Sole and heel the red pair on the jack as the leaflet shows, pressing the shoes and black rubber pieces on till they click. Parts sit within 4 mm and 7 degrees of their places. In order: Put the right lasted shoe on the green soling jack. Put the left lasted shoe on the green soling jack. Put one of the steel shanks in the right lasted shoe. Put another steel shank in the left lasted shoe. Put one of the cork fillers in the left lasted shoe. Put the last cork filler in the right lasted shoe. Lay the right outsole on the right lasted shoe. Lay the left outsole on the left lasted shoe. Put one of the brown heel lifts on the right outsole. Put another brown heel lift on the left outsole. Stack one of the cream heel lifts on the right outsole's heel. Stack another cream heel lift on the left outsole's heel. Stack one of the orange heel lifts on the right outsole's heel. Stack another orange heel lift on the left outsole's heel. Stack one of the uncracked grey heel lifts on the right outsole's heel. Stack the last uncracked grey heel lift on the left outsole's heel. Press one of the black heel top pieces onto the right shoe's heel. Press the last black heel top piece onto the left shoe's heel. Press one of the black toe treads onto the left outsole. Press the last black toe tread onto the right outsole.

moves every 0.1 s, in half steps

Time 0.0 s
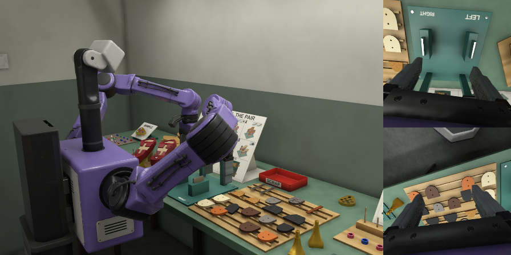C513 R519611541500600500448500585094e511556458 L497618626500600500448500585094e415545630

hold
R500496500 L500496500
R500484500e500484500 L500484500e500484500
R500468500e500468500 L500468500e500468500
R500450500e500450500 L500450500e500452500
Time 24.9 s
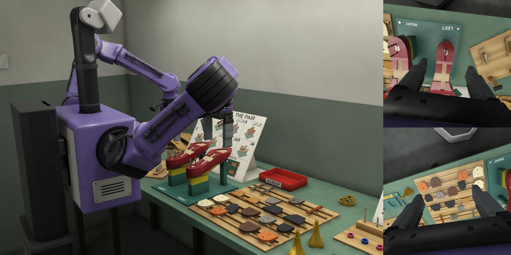C513 R519583541500600500448500585094e511527458 L478603634500600501445499584076e404509622

hold
B499500504
B498500512
B497500522
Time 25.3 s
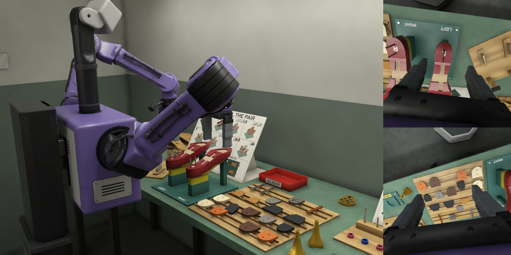C513 R518583543500600500446500584094e512527459 L475603635499600501444499583076e403509622

B496500532
L496500502 B494500540
R498500502 B493500548
B492500555
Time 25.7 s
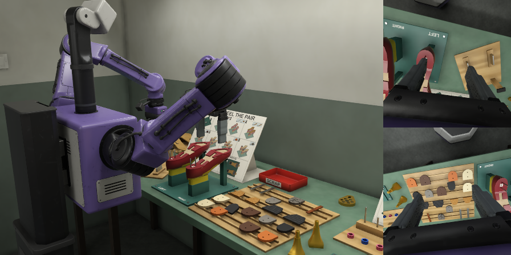C513 R514583554500600500437500577094e517527468 L460603640499600501434499575076e391509619

B491499562
R500500502 B490499569
L498500500 B489499574
B488499578
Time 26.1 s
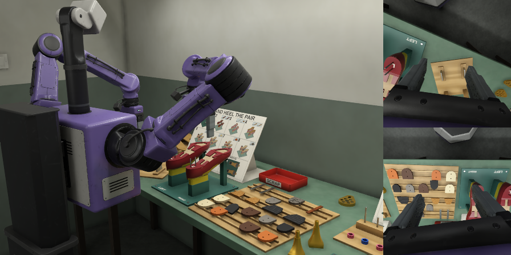C513 R503583571500600500422500563094e523527487 L433603645499600500421499561076e370509610

R498498500 B488499581
B488499585
B487499587
B487499587
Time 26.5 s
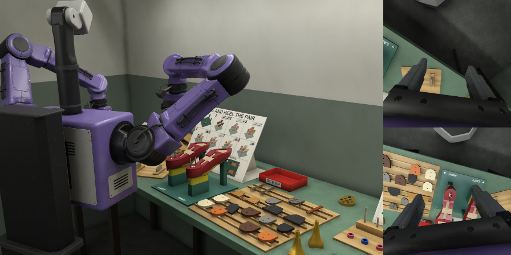C513 R485583588500600500409500543094e525527511 L399603643499600500408499540076e348509594

B487499587
B488499586
L500500500 B488499584
B488499580
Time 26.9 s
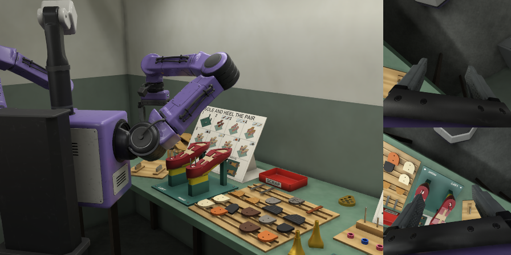C513 R464582600500600500402500519094e521527535 L368603632499600500401499516076e329509573

B489499576
B490499571
B490499565
B491499558
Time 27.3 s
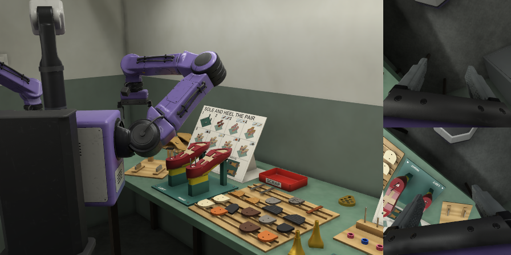C513 R445582606500600500400500499094e514527554 L344603618499600500400499496076e318509552

B492499551
R502500500 L502498500 B494499543
B495500535
B496500526
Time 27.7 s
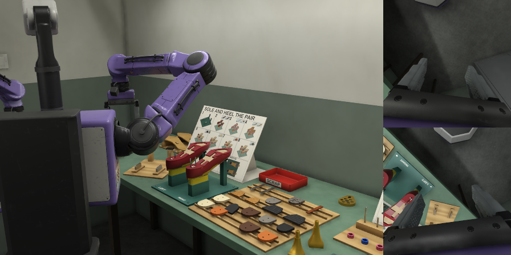C513 R433582608500600500401500488094e507527565 L332603608499600500401499485076e313509537

R502502500 L504500502 B497500518
R504500498 B499500509
B505500502
B515500499
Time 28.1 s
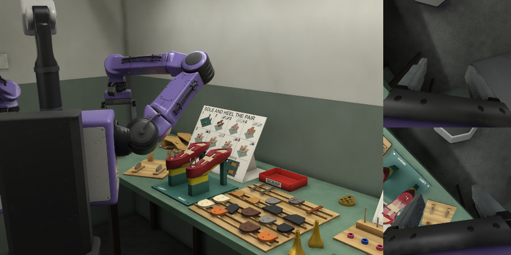C513 R432582608500600500401500485094e505527568 L330603607499600500402499482076e312509534

B527500500
B539500501
B550500501
B558500500
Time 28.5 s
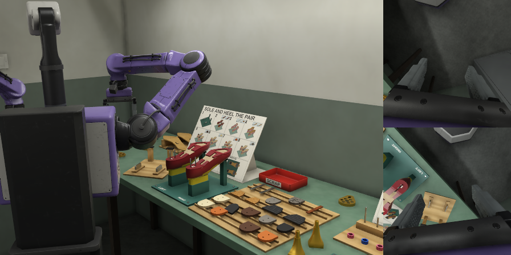C513 R429582625500600500401500486094e504527582 L328603624499600500402499483076e310509549

B564500500
B568500500
B570500500
B568500500
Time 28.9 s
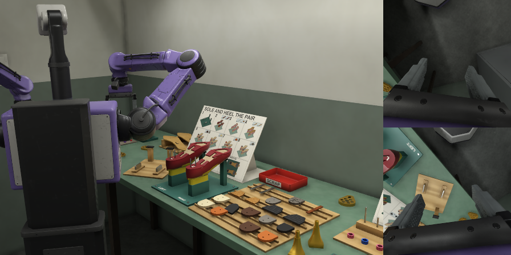C513 R426583653500600500401500486094e500527609 L324603652499600500402499483076e307509576

B564500500
B558500499
B550500499
B540500499
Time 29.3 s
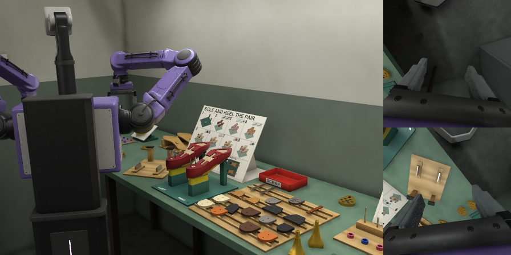C513 R422583676500600500401500486094e496527633 L321603675499600500401499483076e303509600

B528500500
B515500500
B505500498
B501500492
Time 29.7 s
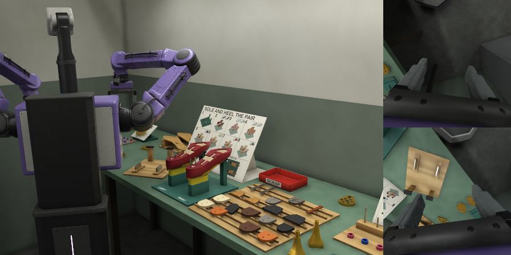C513 R422583682500600500401500486094e495527641 L320603681499600500401499483076e302509608

B501500484
B503500475
L502502504 B505500467
R502502502 B507500459
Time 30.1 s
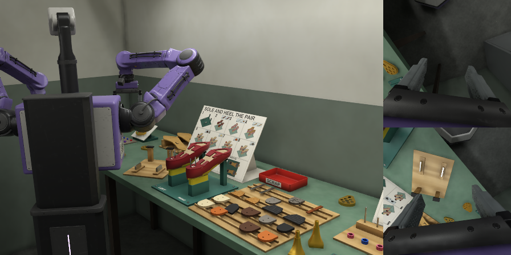C513 R429583680500600500400500493094e499527636 L327603687499600500400499490076e304509615

L502500500 B507500452
R502500498 B508499445
L504500500 B509499439
B510499433
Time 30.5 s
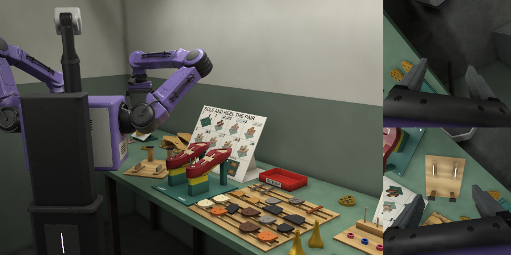C513 R445583677500600500400500510094e506527622 L346603700499600500400499507076e310509632

L502500502500502500500 B511499429
B512499424
L500498500 B512499420
R502500498 B512499416
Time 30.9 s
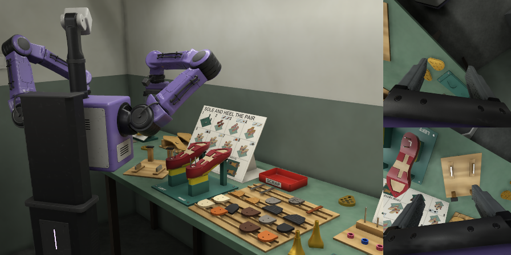C513 R465583668500600500405500531094e513527602 L374603712499600500404499529076e323509653

B513499414
L502500498 B513499413
B513499412
B513499412
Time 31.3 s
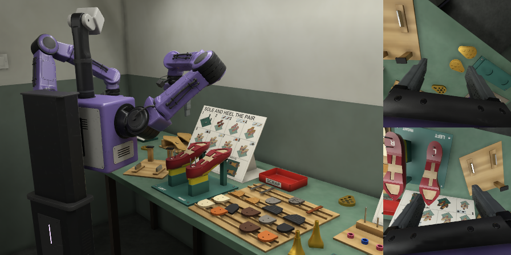C513 R485583653500600500416500554094e515527577 L408603719499600500415499552076e344509673

B513499413
B513499415
B512499417
B512499421
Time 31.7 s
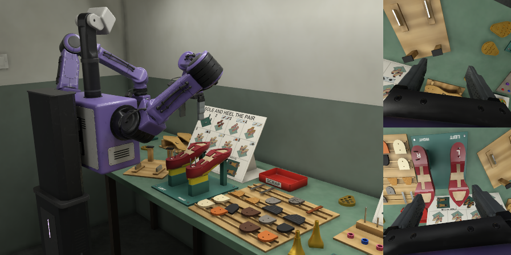C513 R500583634500600500431500573094e510527553 L441603716499600500430499571076e368509688

B511499425
B511499430
B510499435
B509499441
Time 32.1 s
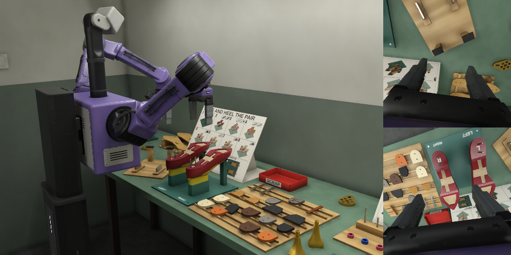C513 R508583616500600500447500585094e503527534 L467603709500600501445499584076e391509695

B507499448
R498498502 L498498502 B506499456
B505499463
B505499471
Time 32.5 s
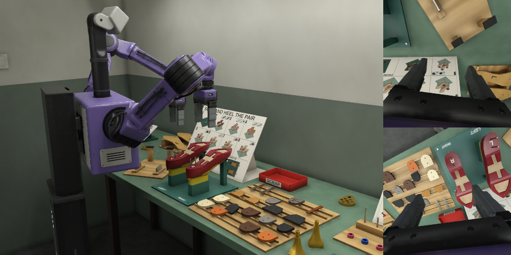C513 R512583604500600500458500591094e495527523 L481603701500600501456499590076e406509698

R500500502 L498500502 B503499479
B502499488
R500500502 L496500502500498500500
hold
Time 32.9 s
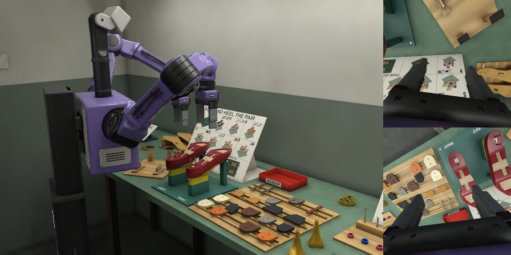C513 R512583602500600500461500592094e493527520 L485603700500600501458499591076e411509698

hold
hold
hold
R520518502500498502460 L500500526500482500492 B500500500
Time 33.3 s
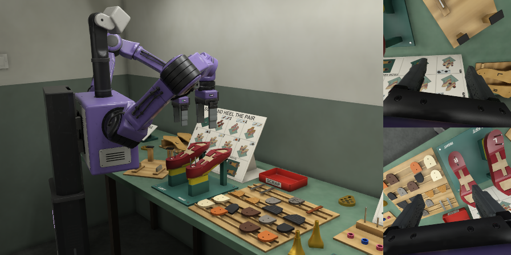C513 R513583602500600500460500592091e493527520 L485603700500600501458499591076e410509698

R542538504498496504460 L499502556500464500500
R572564508497492506460 L500504594500440500500
R593584512495490508472 L502506621500422500500
R605596513495488508500e561548541 L504506635500412500500e525512512
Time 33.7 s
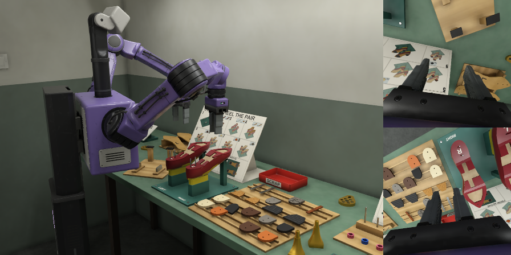C513 R523592603496600498457500590026e498530523 L485604714499600500431499573068e412510698

R609602511495488508500 L506506641500408500500
R610602509495486508500 L510510643500406500500
R608604509495486508500 L514516644502406500500
R608608509495488508500e553564561 L518526642502406500500
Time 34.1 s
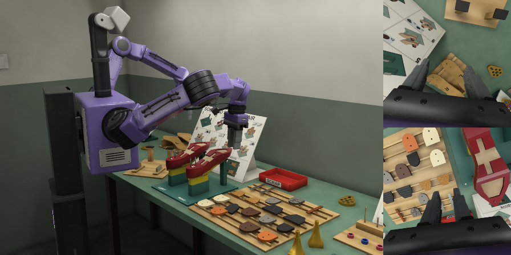C513 R540608605491600495450500587026e507538532 L486605736499600499405499530068e418513701

R605610511496488506500e551570565 L524536639502406500500
R603612511496488506500 L529548635502406498500
R603612511496488506500 L531560631502406498500
R601612511496488506500 L531572625502410498500
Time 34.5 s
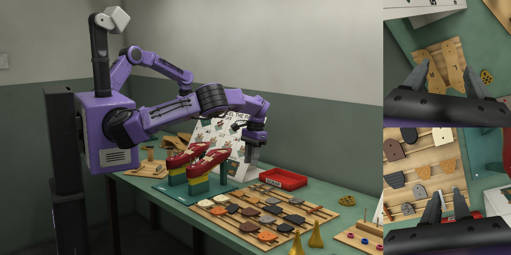C513 R556625606487599492445500584026e515549543 L491613757499600499402499479068e430523707

R599608511496488506500 L532582619502416500500
R589598510497490506500 L535594609502424500500
R574582508498492504500 L533604601502434500500
R548554506 L529602585502444498500
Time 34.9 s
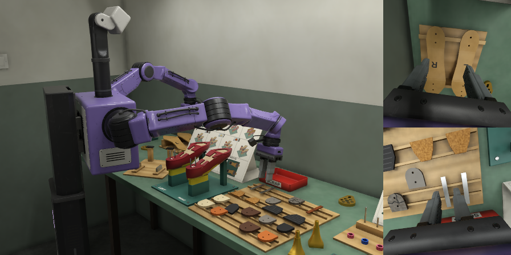C513 R570640608484598489441500581026e519562558 L496627774499600499419499442068e441542715

R526528504500496500500 L524590566502456498500
L515560541500470498500
L508532521
R500500498
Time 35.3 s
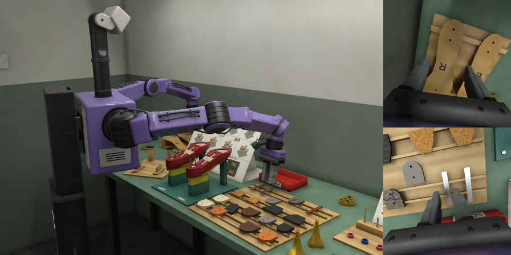C513 R572642608484598489440500580026e519566562 L498636781499600499429499429068e445560720

hold
hold
hold
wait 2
R498518498
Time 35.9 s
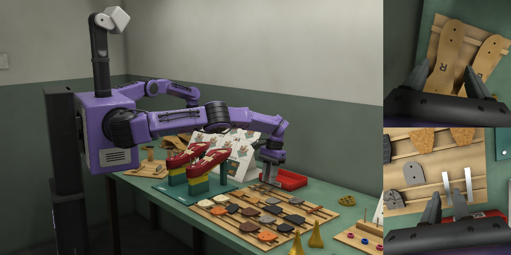C513 R572643608484598489440500580026e519566562 L498637781500600499429499429068e445561720

R494536496e503520494
R492548495e503526494
R492548495
R494534496
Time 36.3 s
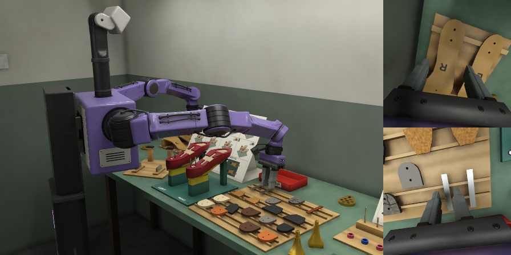C513 R571649607484598489440500580026e519570561 L498637781500600499429499429068e445561720

hold
R498506500
hold
hold
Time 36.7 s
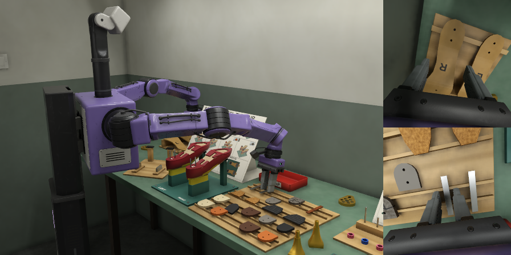C513 R571651607484598489440500580026e519570561 L498637781500600499429499429068e445561720

R500500500498500500483
hold
hold
hold
R498486500500500500497
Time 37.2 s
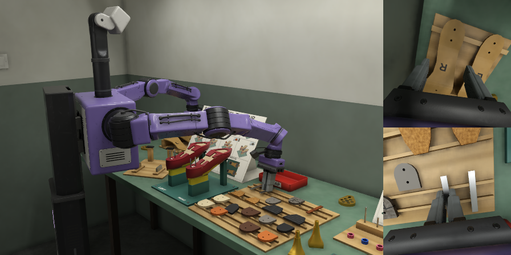C513 R571651607485598488440500580011e519571561 L498637781500600499429499429068e445561720

R498458500
R492424501502500498500
R480392504502500496500
R459376507504500494500e489416441
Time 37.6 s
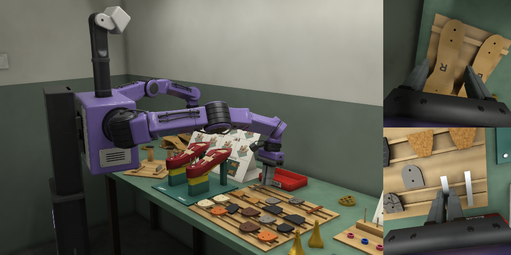C513 R570642608485598489440500580011e519564558 L498637781500600499429499429068e445561720

R439370511507500491500e484412428
R423372513509500491500
R414376517509498489500
R406384518509498489500
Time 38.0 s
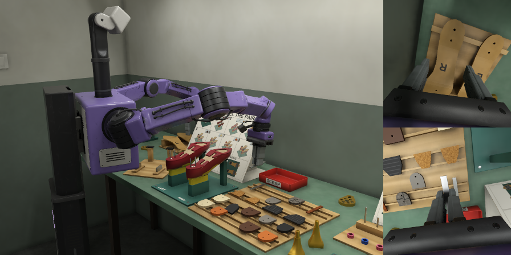C513 R559622609491599493440500580011e516550547 L498637781500600499429499429068e445561720

R396394519511498487500e463432435
R384414522513500485500e461442434
R372440523513500483500e463454439
R361462526516498481500e464460447
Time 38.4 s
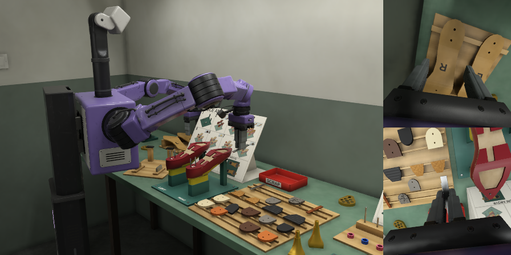C513 R543607613500600499439500579011e510540537 L498637781500600499429499429068e445562720

R357478528516498481500e468466457
R361500528516498481500e474474472
R373528525513498485500
R402556518511498489500
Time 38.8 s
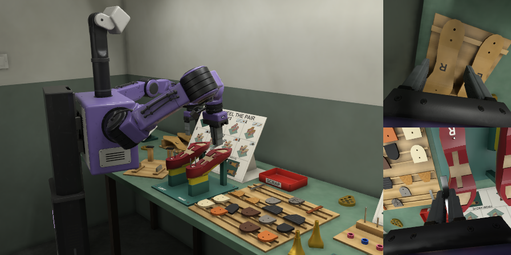C513 R521606617510599507438501579011e505535531 L498637781500600499429499429068e445561720

R441576511
R471572506
R490548501
R496524500
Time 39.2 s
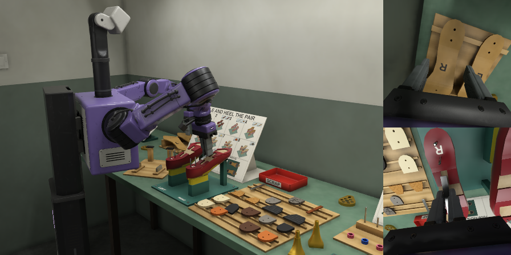C513 R514617618513599510438500579011e507537533 L498637781500600499429499429068e445561720

hold
hold
R500500500
hold
R500504500
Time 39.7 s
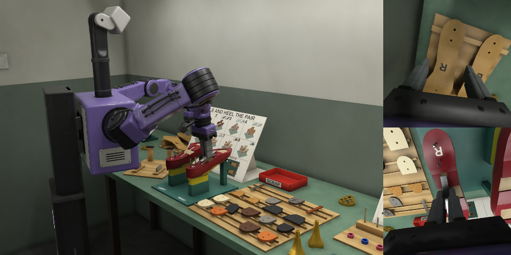C513 R514618618513599510438500578011e507537533 L498637781500600499429499429068e445561720

R498512502e506510501
R498516502
R500514500502498500500
R502506498
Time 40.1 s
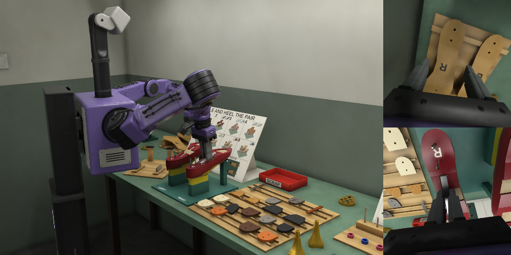C513 R513620619513599510438500578011e508538534 L498637781500600499429499429068e445561720

R504504496
hold
R502506498
R500504500
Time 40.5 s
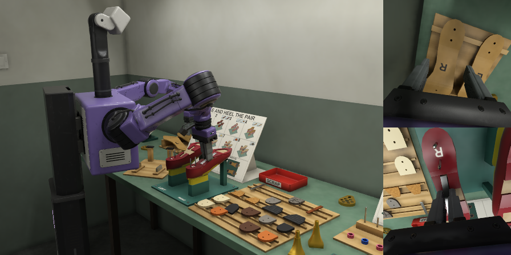C513 R514620618512599511437499578011e508539533 L498637781500600499429499429068e445562720

hold
hold
hold
R500500500500500498511
hold
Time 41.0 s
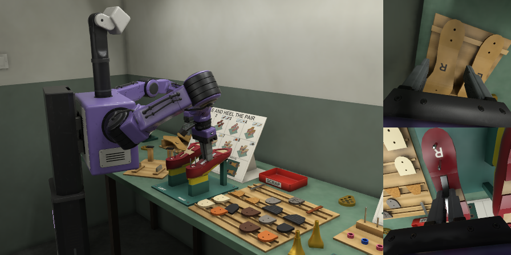C513 R514621618513599511437499578020e508539533 L498637781500600499429499429068e445561720

hold
hold
R500486500
R500462500
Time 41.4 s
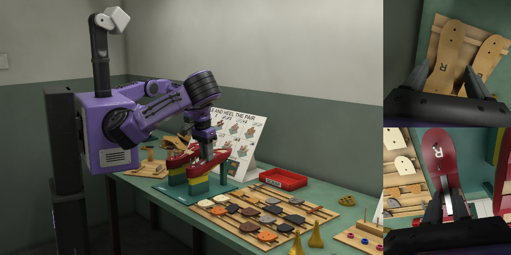C513 R514620618513599511437500578022e508539533 L498637781500600499429499429068e445562720

R514438499498502504504
R540424499493502507500e490484497
R574432500489502513500e501494510
R604456501487502517500e516508529
